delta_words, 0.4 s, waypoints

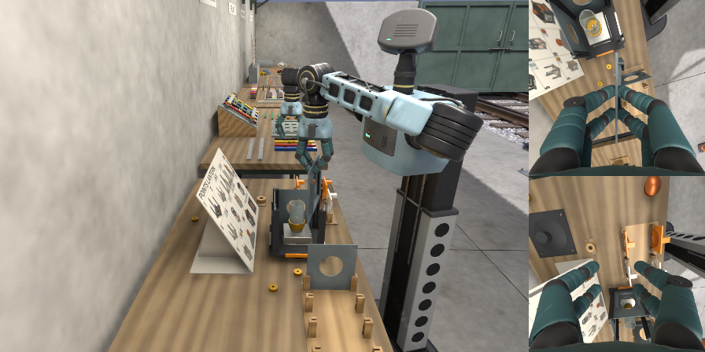R 102 382 1322, 0 100 0, 99 0 -16, 45, tips 19 -31 131, 19 31 131, -19 31 131, -19 -31 131. L 127 325 832, 3 100 3, 94 -2 -33, 0, tips 18 6 130, 19 -7 131, -19 -7 131, -19 6 130. Base. Camera 676, 0 39 92, 100 0 0

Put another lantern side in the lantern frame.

R right 0 open 1t500500500i500501500m500501500r500499500 L left 25 away 68 tipaway 1 cw 54 tipright 1t500482489i500527482m500527482r500473482 B500500500
